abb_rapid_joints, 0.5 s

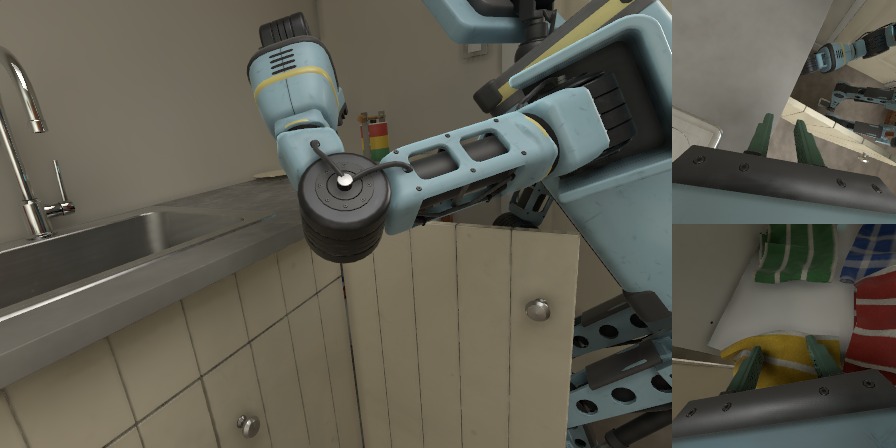R joints 50 -1 -41 77 -3 -48 21, 562 36 544, 62 31 -72, 42 -91 -3, 60. L joints 102 50 -29 109 104 -110 -21, 473 253 1011, 8 -46 -88, -98 -17 0, 30. Torso joints 299. Base. Camera 99 819 1064, 53 -80 -26, -85 -52 -12
T_ROB_R: MoveAbsJ [50.3,-1.4,-41.3,77.1,-3.2,-48.4,21.0], vmax, fine, tool0;
T_ROB_R: g_MoveTo 59.8;
T_ROB_L: MoveAbsJ [102.3,50.2,-29.1,109.3,103.9,-110.0,-20.8], vmax, fine, tool0;
T_ROB_L: g_MoveTo 30.1;
Set_torso [299.2];
Set_base [0.0,0.0,0.0];

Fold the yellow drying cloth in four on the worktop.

T_ROB_R: MoveAbsJ [52.1,-3.7,-39.5,72.6,-5.6,-48.0,23.5], vmax, fine, tool0;
T_ROB_L: MoveAbsJ [102.3,50.1,-29.2,109.1,103.8,-110.0,-20.9], vmax, fine, tool0;
Set_base [0.1,0.0,0.0];
